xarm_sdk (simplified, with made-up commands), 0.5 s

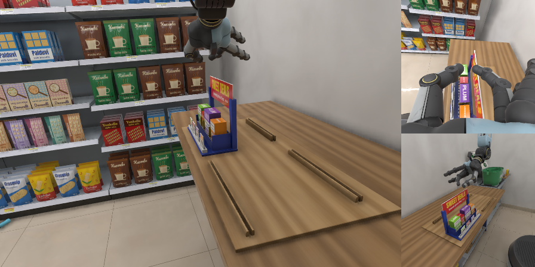R 694 237 1098, 35 78 -52, 93 -37 8, 18, tips 0 -22 176, 30 124 157, 0 19 178, -30 125 157. Camera 303 -426 1126, 44 83 -36, 87 -49 -7
arm.set_servo_cartesian([693.6, 236.9, 1097.9, 171.6, -58.3, 75.5])
arm.set_gripper_position(98)
arm.move_thumb(0.0, -21.6, 176.0)
arm.move_index(30.3, 124.4, 156.9)
arm.move_middle(0.0, 19.2, 177.8)
arm.move_ring(-30.3, 124.7, 157.0)

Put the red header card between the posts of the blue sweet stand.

arm.set_servo_cartesian([625.7, 258.5, 1108.3, 171.8, -58.5, 75.5])
arm.set_gripper_position(99)
arm.move_thumb(0.0, -21.7, 175.9)
arm.move_index(30.3, 124.5, 156.7)
arm.move_middle(0.0, 19.7, 177.9)
arm.move_ring(-30.3, 124.3, 157.3)
